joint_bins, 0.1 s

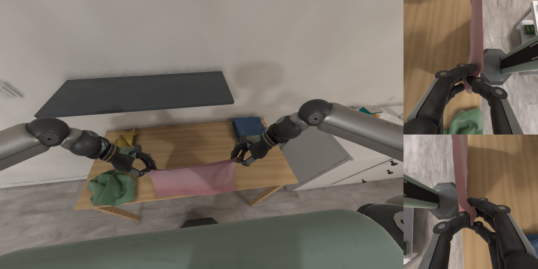R joints 58 74 -65 131 -64 9 145, 383 -189 241, 0 54 -84, 100 -1 0, 0, tips 0 -2 143, 23 3 144, 0 14 148, -23 -6 141. L joints 73 74 -82 130 -60 12 143, 379 182 242, -4 -56 -83, -100 6 1, 2, tips 0 0 143, 23 2 144, 0 -19 147, -23 -18 144. Torso joints 827. Base. Head -6 52. Camera 129 -8 766, 61 -6 -79, -10 -99 0

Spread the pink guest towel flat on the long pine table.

128 127 128 127 128 128 127 0 128 128 128 128 128 128 128 128 128 128 128 128 128 127 128 127 128 128 127 0 128 128 128 128 128 128 128 128 128 128 128 128 128 128 128 128 128 128
